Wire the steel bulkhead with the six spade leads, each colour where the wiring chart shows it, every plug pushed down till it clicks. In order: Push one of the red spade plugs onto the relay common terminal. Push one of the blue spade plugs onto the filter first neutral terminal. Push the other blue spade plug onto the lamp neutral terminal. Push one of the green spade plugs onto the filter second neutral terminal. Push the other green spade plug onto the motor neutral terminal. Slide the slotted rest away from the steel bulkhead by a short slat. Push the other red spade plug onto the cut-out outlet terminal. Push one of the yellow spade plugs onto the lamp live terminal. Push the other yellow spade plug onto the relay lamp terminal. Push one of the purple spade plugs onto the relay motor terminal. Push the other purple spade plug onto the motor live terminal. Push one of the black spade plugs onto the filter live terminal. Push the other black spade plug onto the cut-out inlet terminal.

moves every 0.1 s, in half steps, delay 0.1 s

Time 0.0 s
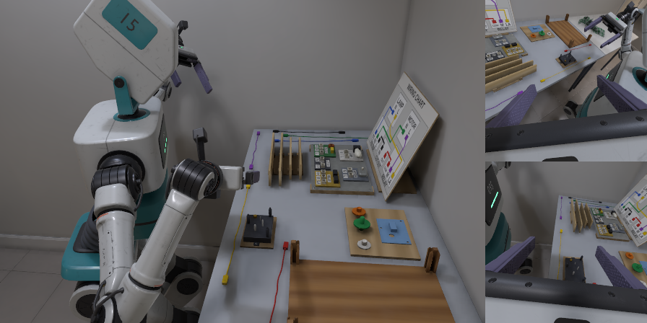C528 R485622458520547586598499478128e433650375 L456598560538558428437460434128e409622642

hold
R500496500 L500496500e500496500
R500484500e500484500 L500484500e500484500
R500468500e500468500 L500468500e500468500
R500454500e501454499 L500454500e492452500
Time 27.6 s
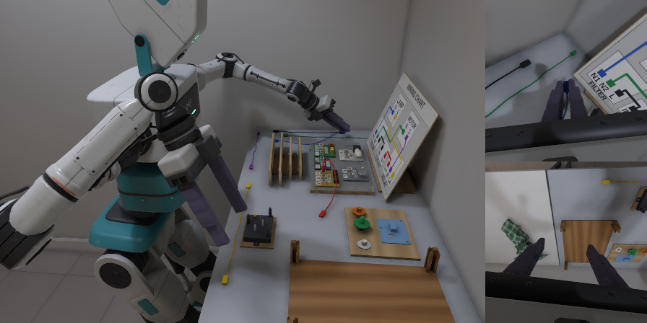C528 R489610390541590486532500595089e408591366 L595660603576565507555441441012e479598631

L474498492476474505500
L474498492475474503500
L474498492475474503500
L473498491475474503500
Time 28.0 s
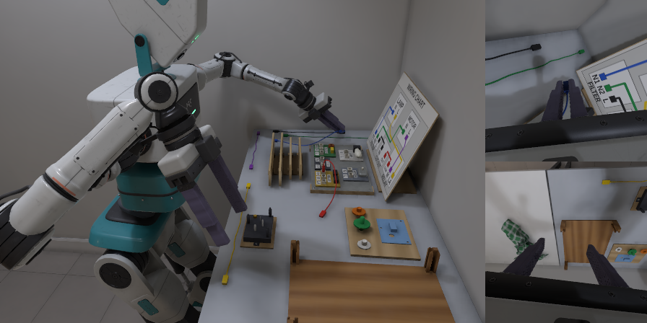C528 R489610390541590486532500595089e408591366 L589660601573568509566434465012e477598632

L474496489473474505500
L473496491473474505500
L473496491476474505500
L473496491476476505500
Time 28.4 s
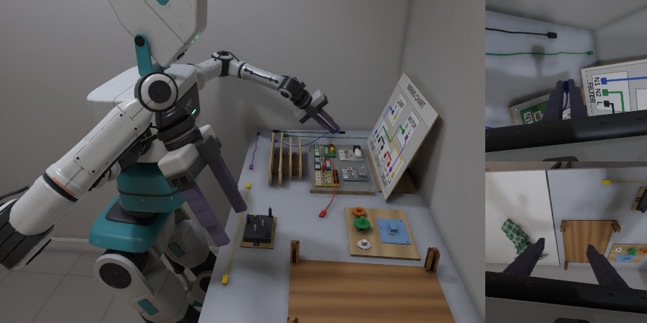C528 R489610390541590486532500595089e408591366 L583659599569572510572431493012e475597633

L473496491475476503500
L472498492475474503500
L473498491475474503500
L473496491473474505500
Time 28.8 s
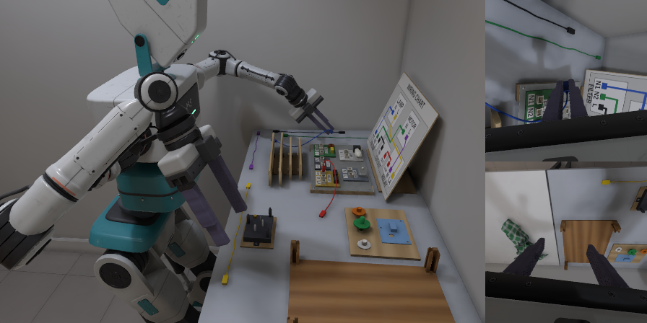C528 R489610390541590486532500595089e408591366 L577658597566575509572434521012e472596634

L473496491473474505500
L473496491476474505500
L474496492476474505500
L474496492475474503500
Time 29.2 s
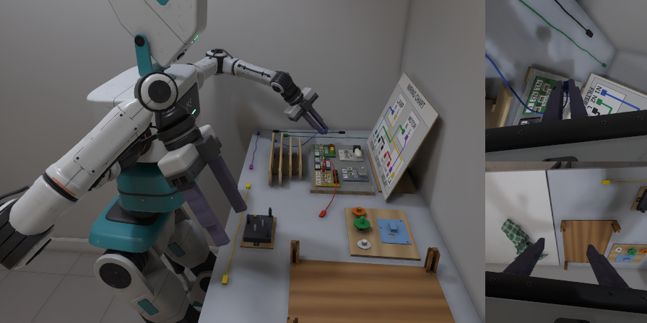C528 R489610390541590486532500595089e408591366 L571657594562578506567443547012e469595635

L476496493475474503500
L477498492475474503500
L477498492473474505500
L479498493473474505500
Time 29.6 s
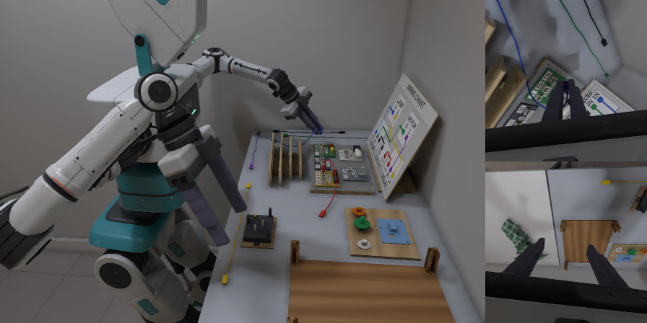C528 R489610390541590486532500595089e408591366 L566657593559580503556456570012e466594636

L480498492475476503500
L483500492476476505500
L487502493475474503500
L490504493475474503500
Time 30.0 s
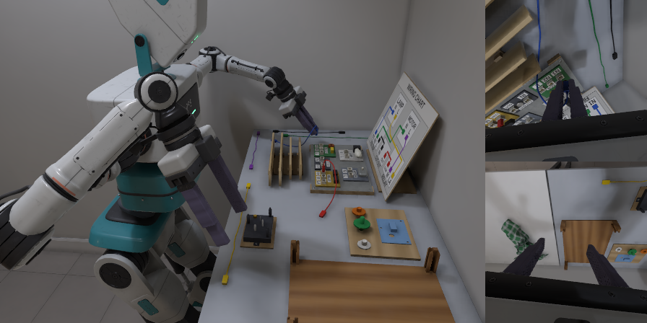C528 R489610390541590486532500595089e408591366 L562657591557582498541473587012e463593636

L493506493475474503500
L497508494473474505500
L504512496476476505500
L513518496480478503500
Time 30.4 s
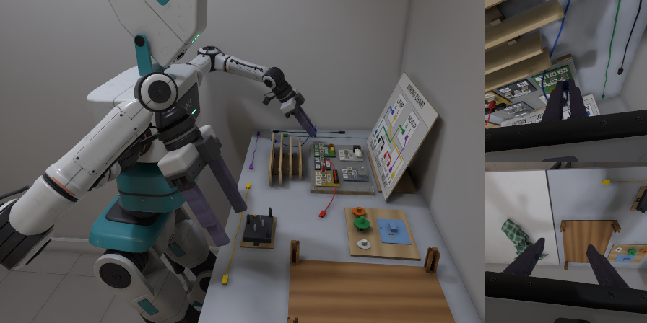C528 R489610390541590486532500595089e408591366 L562658590556583493523492597012e463593636

L520522494484482502500
L523520494490492502500
L520518497497498500500
L511512500
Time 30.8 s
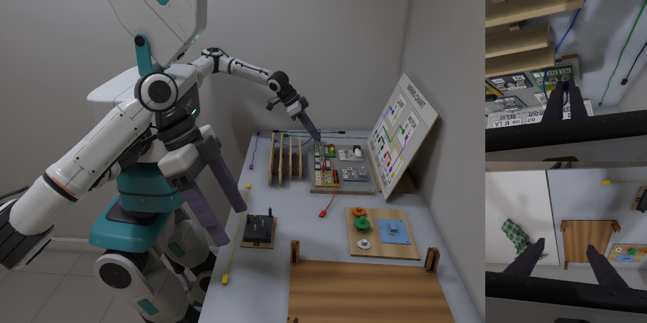C528 R489610390541590486532500595089e408591366 L566663589556583492515500599012e467594635

L503504500
hold
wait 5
L501504501
L503510500
